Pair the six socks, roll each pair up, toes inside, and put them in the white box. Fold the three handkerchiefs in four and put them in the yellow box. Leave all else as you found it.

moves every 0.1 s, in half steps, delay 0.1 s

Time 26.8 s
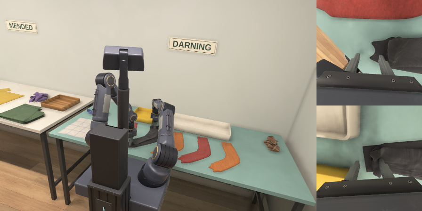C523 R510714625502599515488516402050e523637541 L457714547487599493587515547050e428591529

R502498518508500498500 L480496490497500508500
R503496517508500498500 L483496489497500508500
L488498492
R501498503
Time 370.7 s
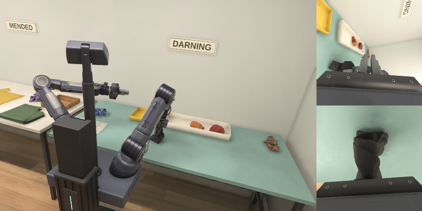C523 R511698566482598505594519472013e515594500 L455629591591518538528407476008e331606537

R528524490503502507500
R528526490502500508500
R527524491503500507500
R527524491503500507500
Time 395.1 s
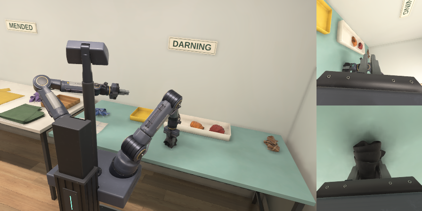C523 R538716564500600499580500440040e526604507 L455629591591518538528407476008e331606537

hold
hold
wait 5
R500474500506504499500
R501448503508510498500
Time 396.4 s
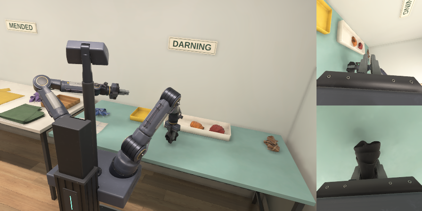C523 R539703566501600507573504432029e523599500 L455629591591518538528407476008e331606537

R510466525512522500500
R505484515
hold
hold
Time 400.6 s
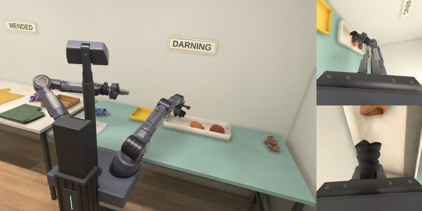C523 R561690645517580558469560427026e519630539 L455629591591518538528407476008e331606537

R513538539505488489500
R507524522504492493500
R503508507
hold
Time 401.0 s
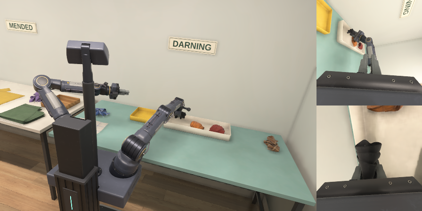C523 R563697653518577561478564426026e519644545 L455629591591518538528407476008e331606537

hold
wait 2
R498510499
R500520500
R500526500
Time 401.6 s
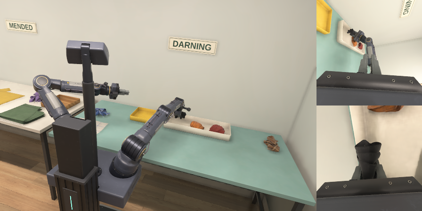C523 R563697653518577562478564427026e519645545 L455629591591518538528407476008e331606537

R500524500501500498500
R498526499
R498524496
R497524493
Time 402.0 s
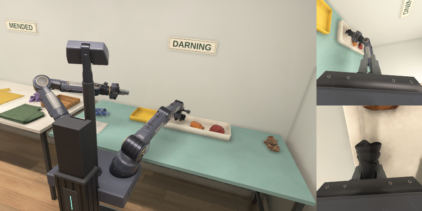C523 R563703653519576562478564427026e519647546 L455629591591518538528407476008e331606537

R498522492
R498522489
R496520488
R497512491
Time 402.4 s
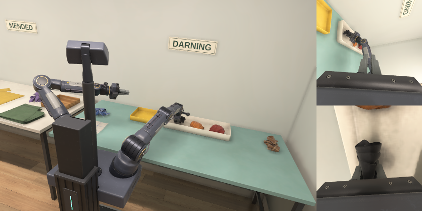C523 R563708652519576562478564427026e520647545 L455629591591518538528407476008e331606537

hold
hold
hold
R500496500500500500540
R501492506500500500540
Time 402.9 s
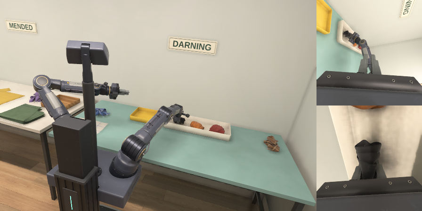C523 R562710651519576562478565427026e520646545 L455629591591518538528407476008e331606537

R503488509500500500540
R502486511500500500540
R503484514500500500529
R501486513
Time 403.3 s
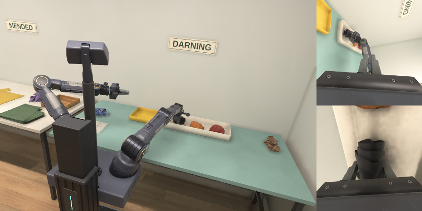C523 R563708653519577561478564427064e520650546 L455629591591518538528407476008e331606537

R502488508
R502490504
R501492498e500514500
R497492493
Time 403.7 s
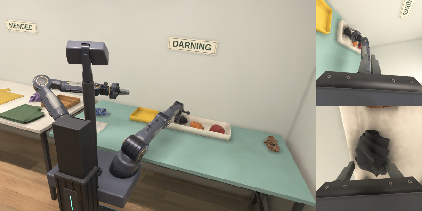C523 R564706656519577561478564427078e517661549 L455629591591518538528407476008e331606537

R497484491
R494478484
R493472481
R493464478
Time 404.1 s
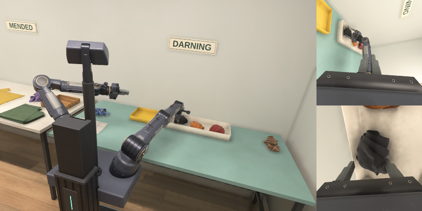C523 R563704654519577561478564427078e519652547 L455629591591518538528407476008e331606537

R493460478
R494454477
R494448480
R494440480
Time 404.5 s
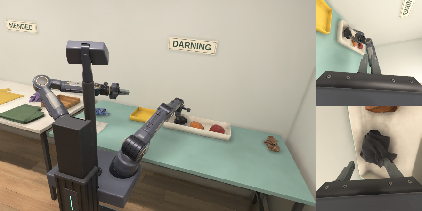C523 R562696650519577562478564427078e520639543 L455629591591518538528407476008e331606537

R493436478
R493434478
R495458485
hold
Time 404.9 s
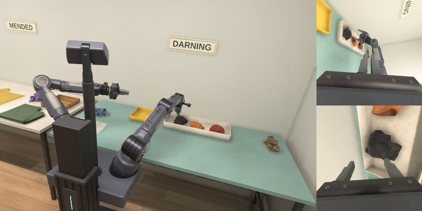C523 R561683646519576562478564427078e519629538 L455629591591518538528407476008e331606537

hold
hold
hold
hold
R482488476493488496462
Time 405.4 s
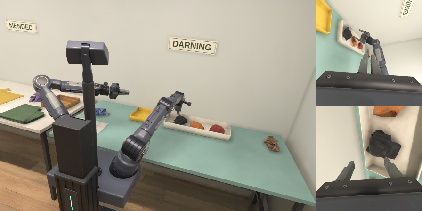C523 R561681646519577561478564427078e519628538 L455629591591518538528407476008e331606537

R467478452485476490500
R458470439482470488500
R457474438479470489500
R456478440478470490500
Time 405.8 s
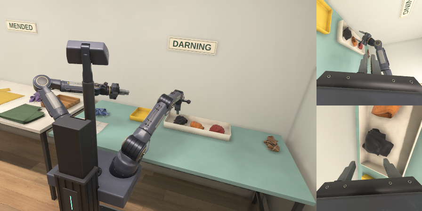C523 R556678638515580557492559420066e519619532 L455629591591518538528407476008e331606537

R455478437479470489500
R455478437479472489500
R455480437479472489500
R454482434479470489500
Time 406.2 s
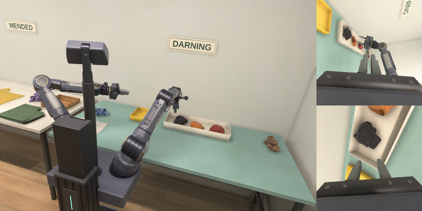C523 R547674626511587548514546412040e516609524 L455629591591518538528407476008e331606537

R453484433479470489500
R451486432479472491500
R449488431481470492500
R448490430483468493500
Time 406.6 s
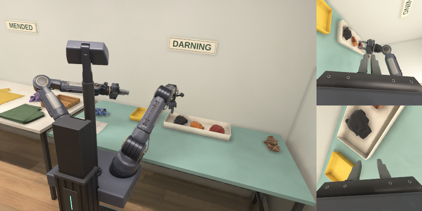C523 R537670612510593536536531412040e513601516 L455629591591518538528407476008e331606537

R445490431483468496500
R445490431485468497500
R443490427487466498500
R441490426486466500500e500482452
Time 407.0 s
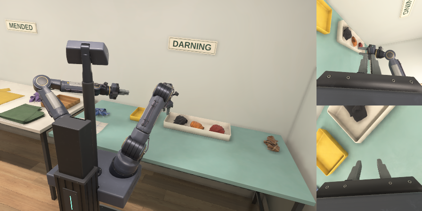C523 R526669598506596527557519420040e511595506 L455629591591518538528407476008e331606537

R438490426484466499500
R439492425485466497500
R438492426485466497500
R438494426487468498500
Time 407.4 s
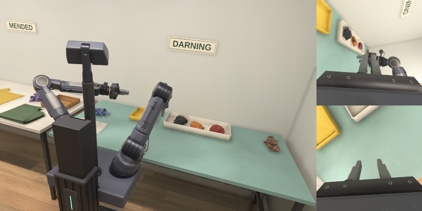C523 R513667583502598518575511435040e510591495 L455629591591518538528407476008e331606537

R438496426486468500500
R438496423486468500500
R437494425487468498500
R437496425487470498500
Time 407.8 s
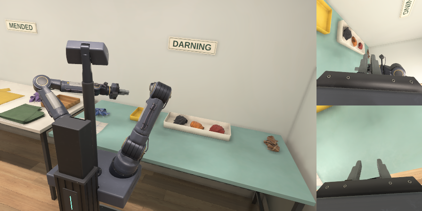C523 R501666568499600509589505454040e508588487 L455629591591518538528407476008e331606537

R441498430487472498500
R465500455491482499500
R488498482
hold
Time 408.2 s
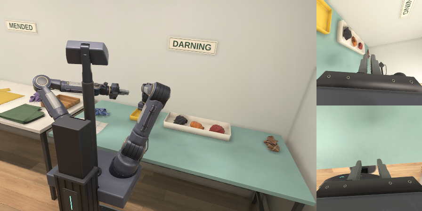C523 R490666554500600501596500471040e506586480 L455629591591518538528407476008e331606537

R500498500
hold
hold
R500500500
hold
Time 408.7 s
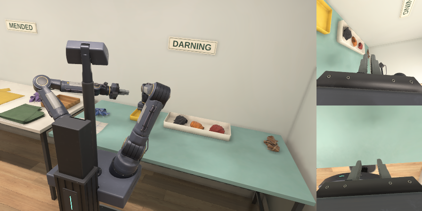C523 R490666554500600500596500471040e506586480 L455629591591518538528407476008e331606537

hold
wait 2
L501500498497500498500
L503500499491498496500
L503500502484496495500
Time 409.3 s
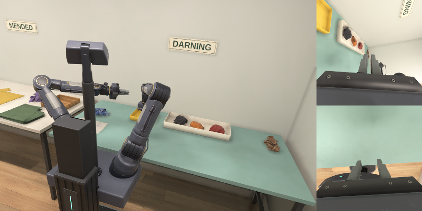C523 R490666555500600501596500471040e506587481 L455630591591517538527406478008e331606538

L505502503477494492500
L505504503471492490500
L507506504464488486500
L508506505458486484500
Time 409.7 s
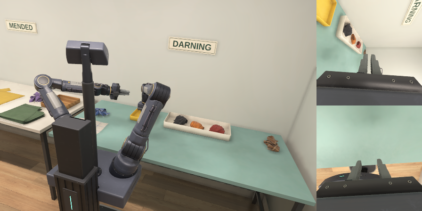C523 R490666555500600500596500471040e506587480 L456630592590519539522402496008e333605538

L509508508450484482500
L510510511445482481500
L510512511440480478500
L508512513435476474500
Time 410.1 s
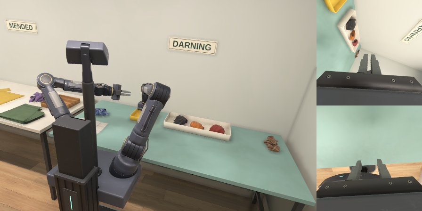C523 R490666555500600501596500471040e506587480 L458633594588522542507406534008e336603539

L507514514430472471500
L507514514424470470500e527482499
L506516513423468468500e530478494
L505514515419462464500e532478492
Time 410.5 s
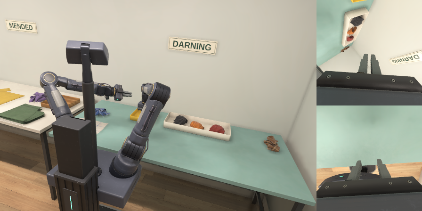C523 R490666555500600500596500471040e506587480 L460636598584527547478437575008e341600540

L502516516419458464500e529482493
L498516513416456460500e528482490
L495516511414452456500e528480487
L493516510413448455500e528480487
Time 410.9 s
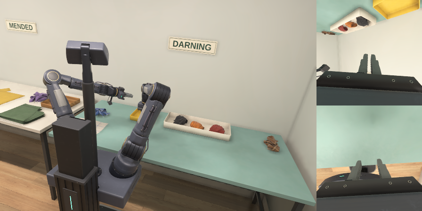C523 R490666555500600500596500471040e506587480 L460639601577534553444498583008e347596538

L492514509410444451500e526482486
L491512506410442448500e525484483
L489510502412438445500e522484481
L488508497412436445500e521484478
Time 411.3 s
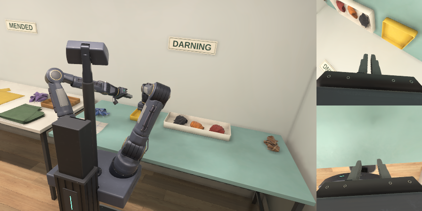C523 R490666555500600500596500471040e506587480 L459643603569544558431563534008e352592535

L488504492413436443500e517484478
L490502489414434441500e515486477
L490500486413430439500e514488475
L492496480415430437500e510490473
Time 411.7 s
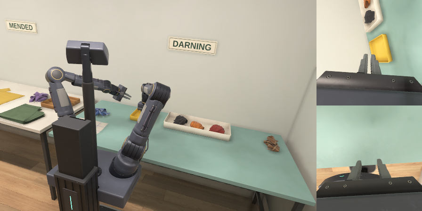C523 R490666555500600500596500471040e506586480 L456644602562553558466584458008e356589530

L494490477415432437500e508490474
L497486472415432437500e505490474
L500482467415432437500e502492475
L503480466416434438500e499494476
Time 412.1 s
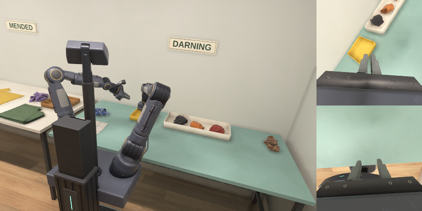C523 R490666555500600501596500471040e506586480 L455642597560560553530544416008e358587524

L505476463415436437500e498496475
L506474461417440441500e495498478
L507472459418444446500e494498480
L505474460417448451500e493498481
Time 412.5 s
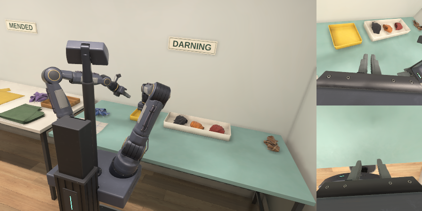C523 R490666555500600500596500471040e506586481 L456637590565562544571472436008e357586519

L500482457416452460500
L485502454417458477500
L465530455433474504500
L445554467458494528500
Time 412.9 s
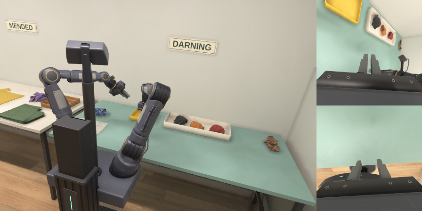C523 R490666555500600500596500471040e506586481 L455635581568568528573432490008e355586516

L432566477478510541500
L421568486488518547500
L416560493494522549500
L416552497497522548500
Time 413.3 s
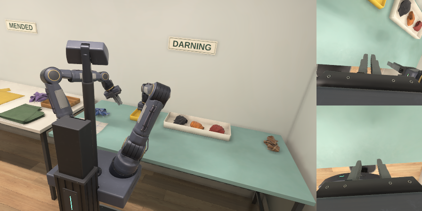C523 R490666555500600500596500471040e506586481 L441649577546588512589455494008e357586517

L417544498498522544500
L423534500495522540500
L430526502496518536500
L440518501496516531500
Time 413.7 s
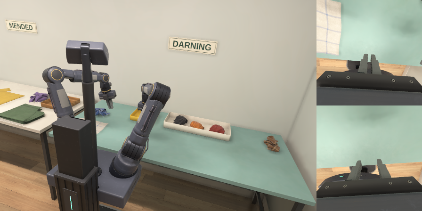C523 R490666555500600501596500471040e506586481 L424657577518598504596483480008e358586520

L451512499496512524500
L461508498497510519500e500504512
L472504499498506513500
L483502501499504509500
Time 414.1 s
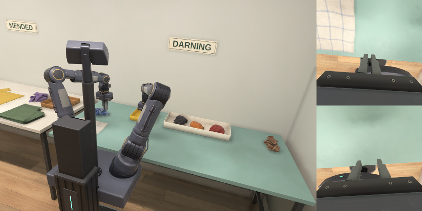C523 R490666555500600501596500471040e506586481 L414660577502600500596498472008e359586522

hold
L498500499500500500500
hold
hold
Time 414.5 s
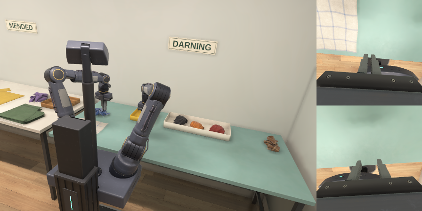C523 R490666555500600501596500471040e506587480 L413660578500600500596500471008e359586523

hold
B499505500
B498513500
B497524500
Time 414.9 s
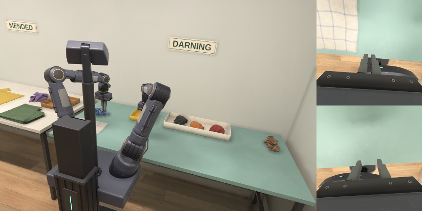C523 R489666555500600501596500471040e506587481 L412660578500600500596500471008e359586523

B496534500
B494544500
B492553500
B491560500
